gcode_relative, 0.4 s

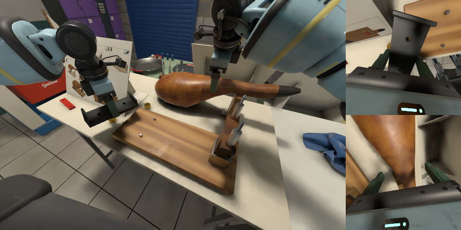R 653 -41 176, 36 -9 -93, 91 -19 38, 110. L 472 310 100, 1 1 -100, -61 -79 -1, 69. Base. Head 14 45. Camera 220 20 375, 69 17 -70, 25 -97 0

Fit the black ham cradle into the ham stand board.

T2 G91 G1 X12.6 Y-57.5 Z-24.2 A-0.6 B0.1 C21.8 S59.6
